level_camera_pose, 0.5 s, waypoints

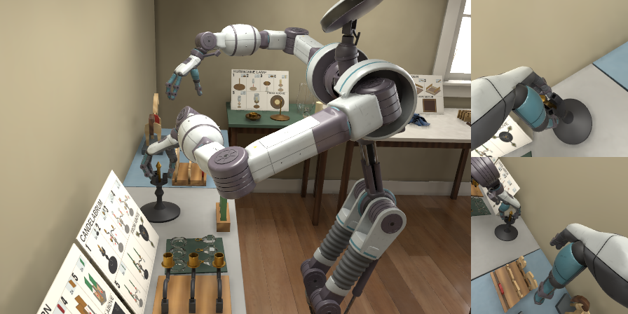R -201 482 1918, 1 100 0, -81 0 -59, 119, tips 21 -14 152, 30 130 154, 6 130 154. L -259 703 1538, 0 100 0, 100 0 7, 45, tips 21 -24 153, 33 -89 155, 10 -90 155. Base. Camera 1653, 2 37 93, 100 -4 0
R450621730501600500419500441119t500500500i500500500m500500500 L435676635500600500600500507045t500500500i500500500m500500500 B500500500

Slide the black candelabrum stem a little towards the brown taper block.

R450621729 L438674635500600500599500512031t503468491i499516496m498516494
